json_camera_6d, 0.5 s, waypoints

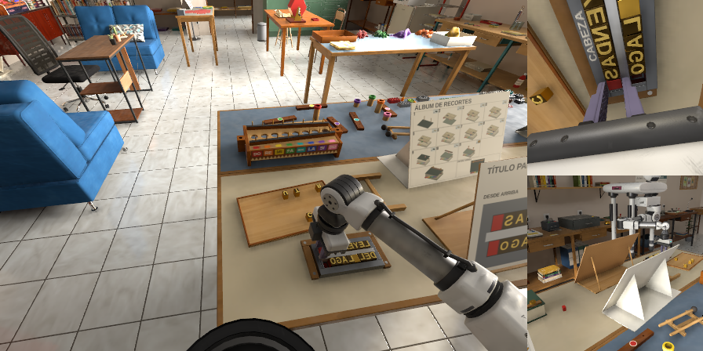R 158 200 604, 0 72 69, 15 68 -72, 22. Base. Head -8 43. Camera 597, 0 -73 -69
{"arm": {"position": [0.158, 0.200, 0.604], "rotation": [0.988, -0.106, 0.108, 0.152, 0.681, -0.717], "gripper": 0.022}, "base": [0.000, 0.000, 0.000], "head": [-0.141, 0.755]}

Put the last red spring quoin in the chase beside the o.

{"arm": {"position": [0.159, 0.189, 0.592], "rotation": [0.990, -0.100, 0.103, 0.144, 0.681, -0.718], "gripper": 0.022}, "base": [0.000, 0.000, 0.000], "head": [-0.140, 0.755]}
